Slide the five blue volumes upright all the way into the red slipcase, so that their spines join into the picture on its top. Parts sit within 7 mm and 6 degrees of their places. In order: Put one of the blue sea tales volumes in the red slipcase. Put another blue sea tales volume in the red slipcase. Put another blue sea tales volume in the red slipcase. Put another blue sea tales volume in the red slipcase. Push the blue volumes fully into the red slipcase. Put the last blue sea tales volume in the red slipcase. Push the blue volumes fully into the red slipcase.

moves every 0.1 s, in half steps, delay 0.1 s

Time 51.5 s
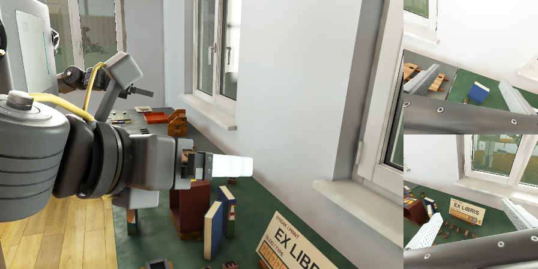C517 R503537335569530566572476435110e408552273 L445551555588529537541492409110e322555533

hold
B500500494
B500500480
R499500498 L502500499 B500500461
B500500447
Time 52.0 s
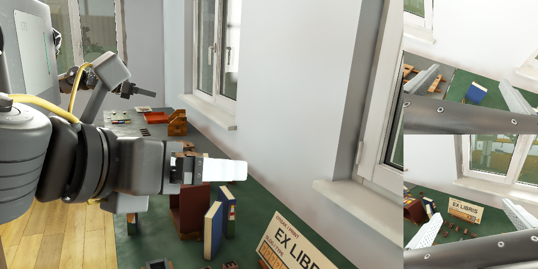C517 R499537328573530562568476431110e401552271 L452552551590529532536492407110e329555536

B500500440
R498500497 L502498499 B500500442
R499500498 L502500499 B500500452
B500500468
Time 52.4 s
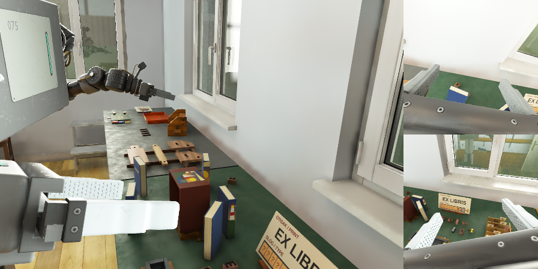C517 R483537308582530549556476421110e377553269 L475551536594529517520492402110e351555542

R502500503 L498502501 B500500486
R503498505 L498500504
hold
L498500501
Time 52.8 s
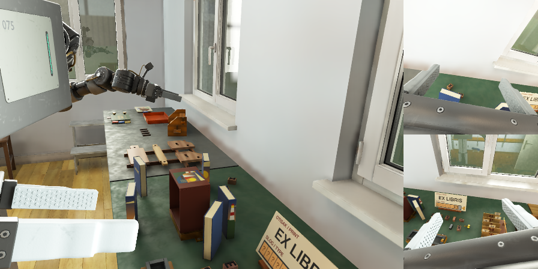C517 R481537306583530547554476419110e374552269 L478551533594529515518492402110e354555542

hold
hold
hold
L500502500498500501460
L500512493493500504460e500472522
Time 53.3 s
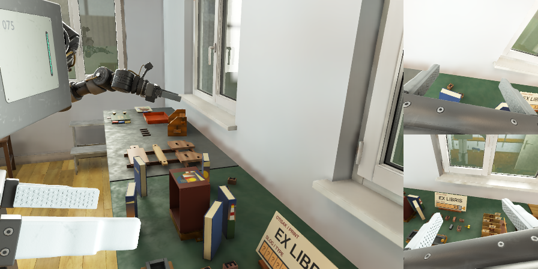C517 R481537306583530547554476419110e374552269 L478551533594529515518492402110e354555542

L501526483485498510460e503428553
L500548467478496517460e526374591
L498570453470494524467e556376593
L495588441465492527500e577422567
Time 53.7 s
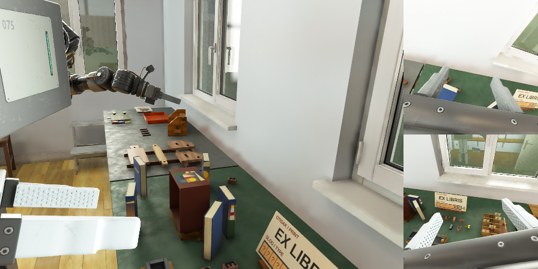C517 R481537306583530547554476419110e374552269 L477558529591539512521482404069e359535557

L495594434462490530500e591462544
L492596429461490532500e600472535
L491586434463490531500e601472530
L489572443467490526500e594474523
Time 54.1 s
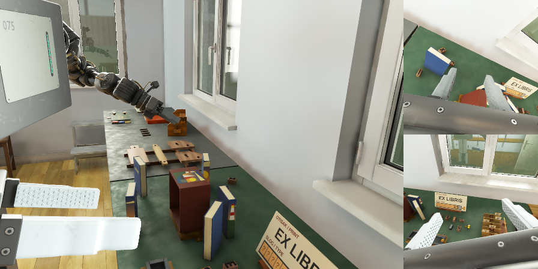C517 R481537306583530547554476419110e374552269 L477577516581559505532463413052e377530564

L486560449470490524500e584480515
L485552455475490524500
L485544459475490524500
L484540460474490522500
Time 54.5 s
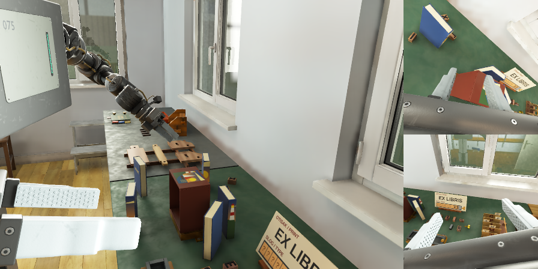C517 R481537306583530547554476419110e374552269 L474588506570571499545454424052e391529565

L481538460472488523500
L478538455469486525500
L477536453468484528500
L472534446464482533500
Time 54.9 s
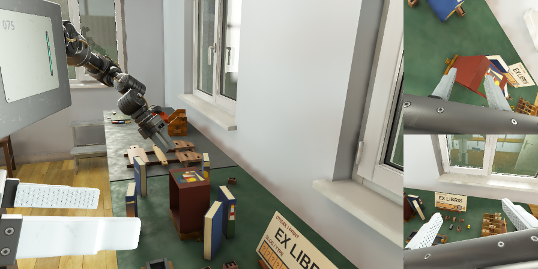C517 R481537306583530547554476419110e374552269 L471596498559580489559448438052e401533563

L467532443461478535500
L461528440459474539500
L458526439460472541500
L457524437462470541500
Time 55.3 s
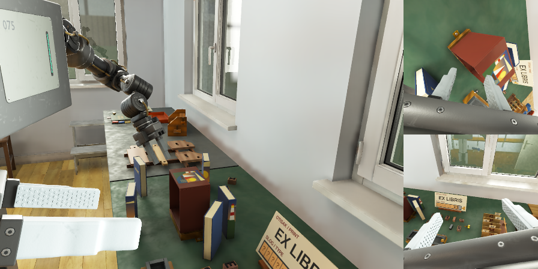C517 R481537306583530547554476419110e374552269 L464602486542587475579452463052e408538560

L456526436466468544500
L452524434472466545500
L450522430478464543500
L443520427483466540500
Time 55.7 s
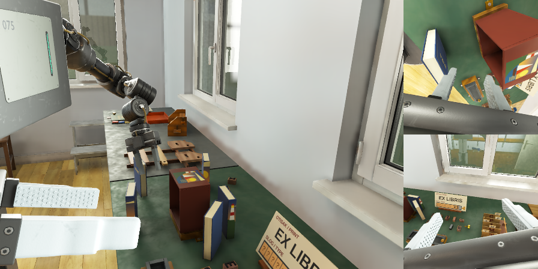C517 R481537306583530547554476419110e374552269 L455607473523590462596472491052e415545555

L442518430490470535500
L450520442494476530500e544532462
L465524458496482524500e534520471
L481522474497488517500e516512485
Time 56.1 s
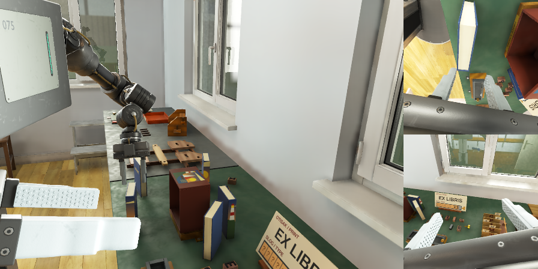C517 R481537306583530547554476419110e374552269 L446610461511591459599493510052e421552548

hold
L496504498
hold
L500500500
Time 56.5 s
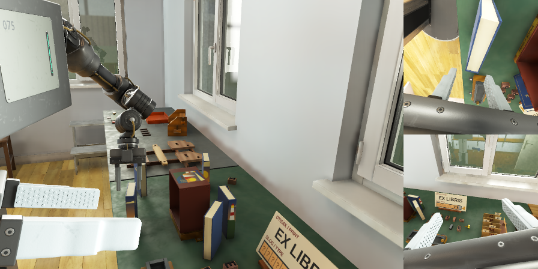C517 R481537306583530547554476419110e374552269 L443613458507591458599500515052e423554546

L502502499
L502510496
L501522494
L502534492
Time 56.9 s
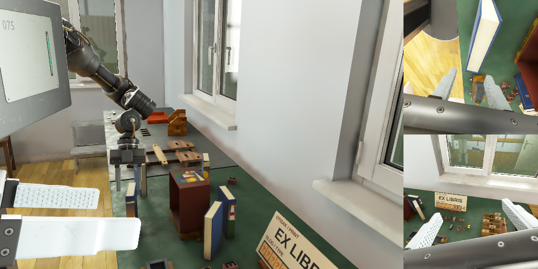C517 R481537306583530547554476419110e374552269 L443614458506591458599500515052e423555545

L502544489
L501546487
L501544487
L501534490
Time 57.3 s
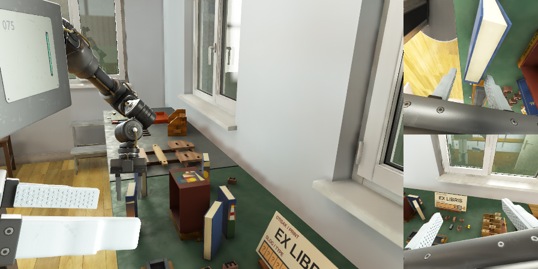C517 R481537306583530547554476419110e374552269 L444622456506591458599500515052e420559543

L500524493
L501512497
hold
hold
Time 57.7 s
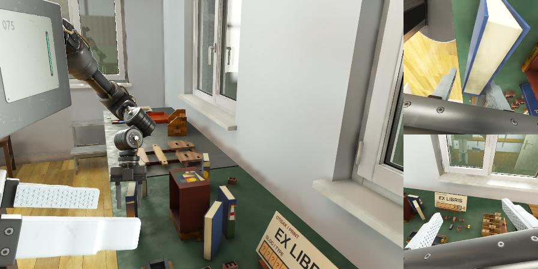C517 R481537306583530547554476419110e374552269 L444627454506591458599500515052e417562542

hold
L500498500500500500460
L500500500500500500460
L500500500500500500460
L500500500500500500460
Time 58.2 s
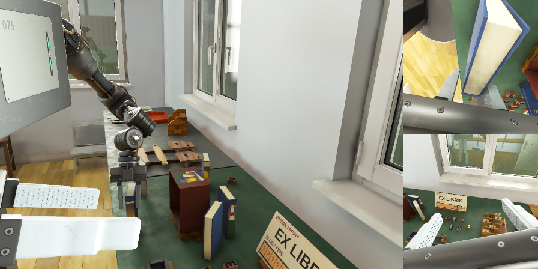C517 R481537306583530547554476419110e374552269 L444627454507591458599500515033e418562542

hold
hold
L500490500
L500476500501504497500
L502466499502516489500
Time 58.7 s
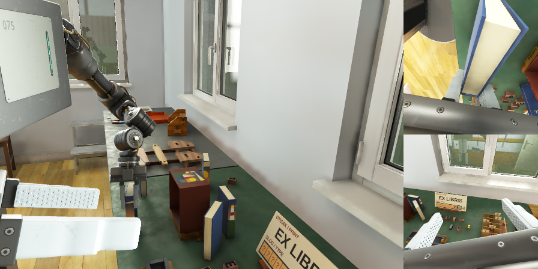C517 R481537306583530547554476419110e374552269 L444626454507590458599500515027e418561542

L501470497504530481500
L502478499504542473500
L501488502504550469500
L501494504505554468500
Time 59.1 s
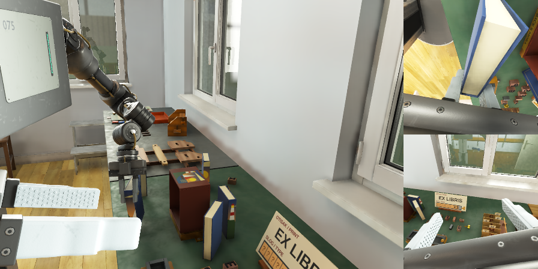C517 R481537306583530547554476419110e374552269 L444621454510590458599485493027e418560543

L499494506506554470500
L498494504510556475500
L499494503515558479500
L499494503517560486500
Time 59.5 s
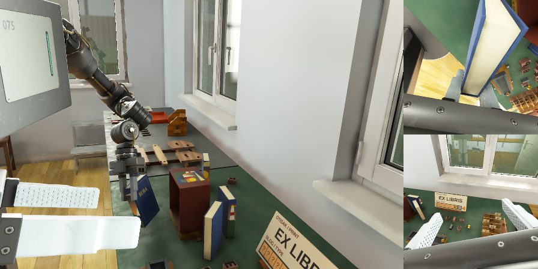C517 R481537306583530547554476419110e374552269 L444620455511590458584468456027e419559543

L498496511521560496500e587480476
L491502520523556506500e608460475
L491506530526550514500e613450472
L491506537526544519500e602448467
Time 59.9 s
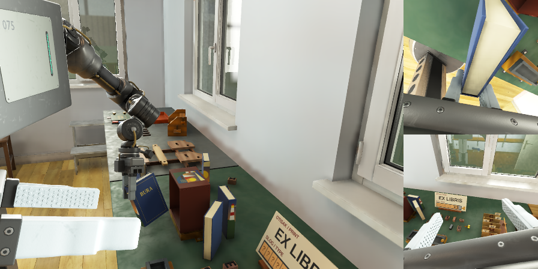C517 R481537306583530547554476419110e374552269 L443620456500594466562474426027e433556539

L492506543527540523500e594448465
L498504542523536524500e578452466
L507502533516528518500e560458475
L511500521509518511500e540468484
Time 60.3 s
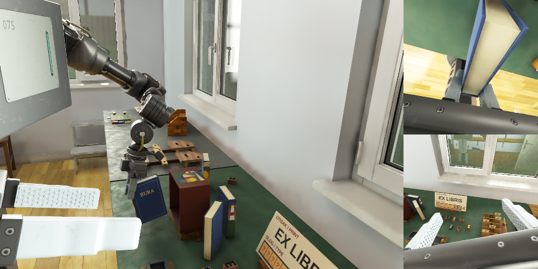C517 R481537306583530547554476419110e374552269 L442622465476596486538497408027e453544532

L508500512e519482492
Le506494498
L498498501
L500498500501500497500
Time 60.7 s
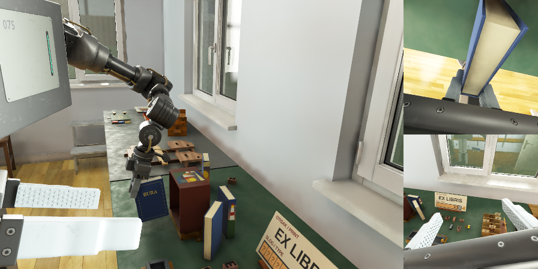C517 R481537306583530547554476419110e374552269 L443622467472595490533500406027e455542531

hold
hold
L506500501
L514500503e507488503
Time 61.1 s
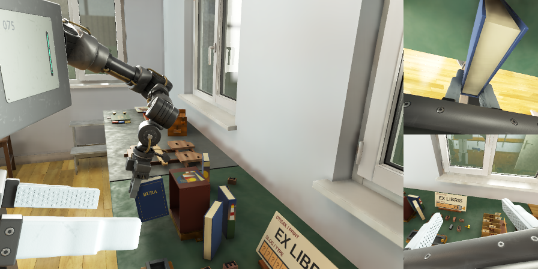C517 R481537306583530547554476419110e374552269 L443622467472596491533500406027e456542531

L520500506e511480502
L526500507e512476504
L524504508e511480502
L524506508500500500500e511480502
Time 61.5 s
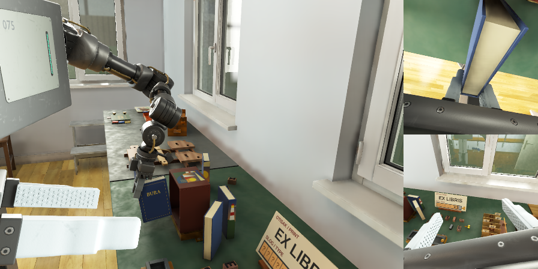C517 R481537306583530547554476419110e374552269 L447623468472596490533500406027e458538531

L523500509499500503500e514474503
L528492510498500504500e517466501
L534488511497500509500e522460497
L538484514496498512500e518466498
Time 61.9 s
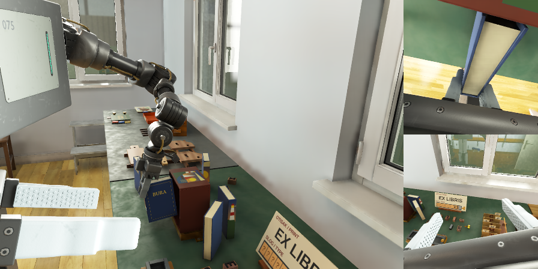C517 R481537306583530547554476419110e374552269 L452622470470595489533500406027e461532531

L544486517496498512500e515472497
L547488517497500509500e517472494
L546492515497500507500e521468489
L539494513
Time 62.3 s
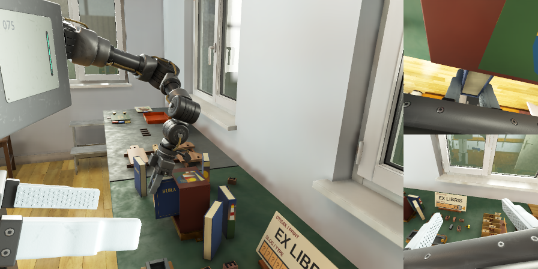C517 R481537306583530547554476419110e374552269 L459620472462592486533500406027e463528530

L528496510500500500500
L519498507
hold
hold
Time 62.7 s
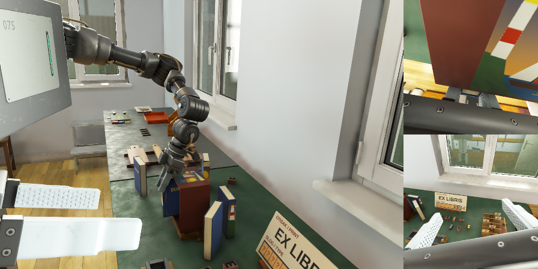C517 R481537306583530547554476419110e374552269 L466620474460591486533500406027e466525528

hold
L500500500500500500511
hold
hold
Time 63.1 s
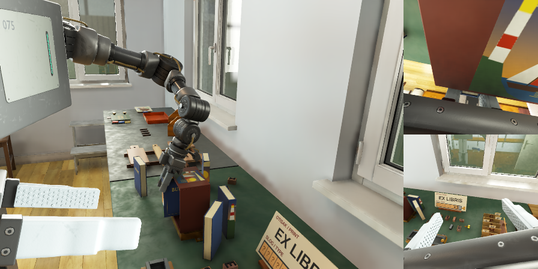C517 R481537306583530547554476419110e374552269 L466620474460591486533500406038e466525528

hold
L498500501501500497500
L493506500507500481500
L486514497514500462500
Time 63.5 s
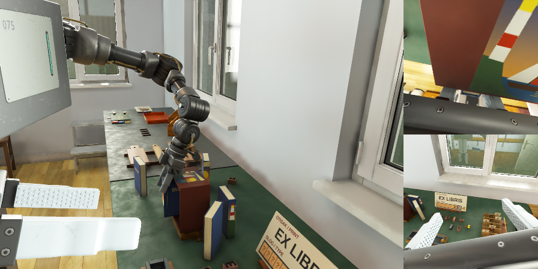C517 R481537306583530547554476419110e374552269 L466620475464593487533500406038e465525529

L487518494521500444500
L494518494525500431500
L498514487526500426500e524534446
L501514476525500429500e557536386
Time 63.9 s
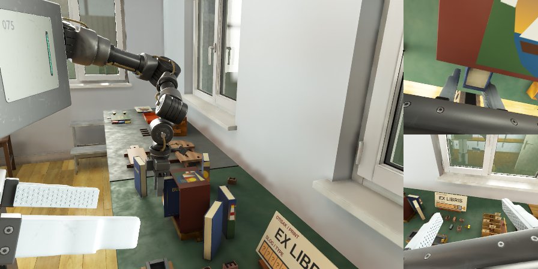C517 R481537307583530547554476419110e374552269 L464624473506600503534501406038e465530526

L509508473519500442500e570524351
L515504479514502455500e564510334
L517502486512500464500e559494313
L525502498509500477500e538482372
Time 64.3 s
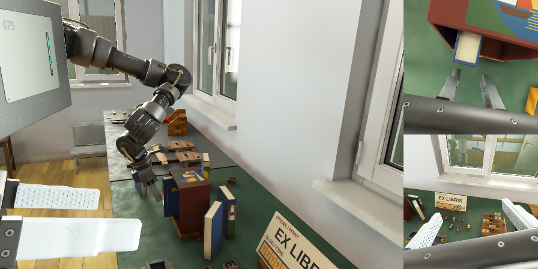C517 R481537306583530547554476419110e374552269 L465625469536592512533499406038e475533505

L536498508e516474463
L534500516e502476529
L529502515500500500500
L521502510
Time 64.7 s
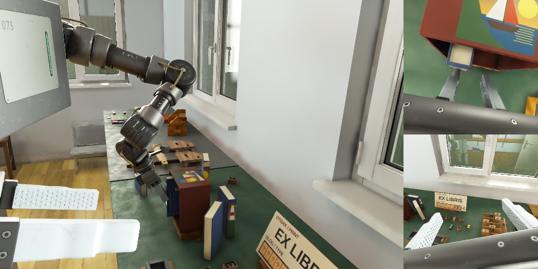C517 R481537306583530547554476419110e374552269 L471625471543589515533500406038e480528494

L515498505
hold
hold
hold
